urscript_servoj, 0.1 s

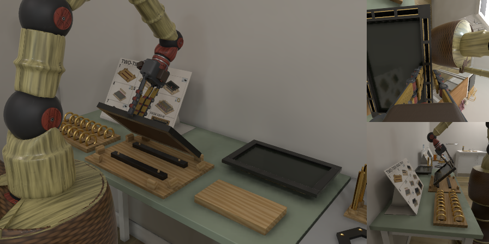R joints -12 17 27 90 5 86 96, 424 108 198, -64 -4 -77, -77 -5 64, 26. Torso joints 248. Base. Camera -325 -807 635, 68 63 -37, 69 -73 2
servoj([-0.2050, 0.2939, 0.4641, 1.5729, 0.0900, 1.4929, 1.6715])
rq_move(205)
set_torso([0.248])
set_base([0.000, 0.000, 0.0000])

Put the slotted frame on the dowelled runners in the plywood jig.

servoj([-0.2052, 0.3127, 0.4805, 1.5674, 0.0853, 1.4285, 1.6709])
rq_move(255)
set_base([0.000, 0.000, -0.0001])
